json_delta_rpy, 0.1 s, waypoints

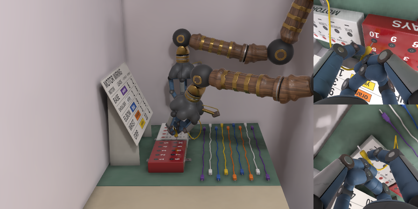R 654 -340 135, 1 2 -100, 3 100 2, 0, tips 0 17 150, 15 4 179, 0 -24 112, -12 -1 178. L 670 -68 89, 40 -39 -83, -59 59 -56, 0, tips 0 -18 148, 14 -1 179, 0 24 111, -13 0 178. Base. Camera 522 1474 600, 14 -96 -25, -99 -12 -6

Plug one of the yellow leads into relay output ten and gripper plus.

{"right": {"position": {"x": -3.7, "y": -0.9, "z": -16.8}, "rotation": {"roll": 0.8, "pitch": -0.4, "yaw": -1.8}, "thumb": {"thumb_x": 0.0, "thumb_y": 3.6, "thumb_z": -3.4}, "index": {"index_x": -4.1, "index_y": -0.3, "index_z": -1.9}, "middle": {"middle_x": 0.0, "middle_y": -2.1, "middle_z": 2.1}, "ring": {"ring_x": 4.6, "ring_y": 0.4, "ring_z": -2.6}}, "left": {"position": {"x": -0.1, "y": -0.2, "z": 0.0}, "rotation": {"roll": 0.4, "pitch": 0.3, "yaw": -0.8}, "thumb": {"thumb_x": 0.0, "thumb_y": -2.8, "thumb_z": -2.5}, "index": {"index_x": -7.3, "index_y": 0.1, "index_z": -3.8}, "middle": {"middle_x": 0.0, "middle_y": 1.4, "middle_z": 2.4}, "ring": {"ring_x": 6.8, "ring_y": -0.3, "ring_z": -3.6}}, "base": {"forward": 0.0, "left": -0.2, "turn_left": 0.0}}
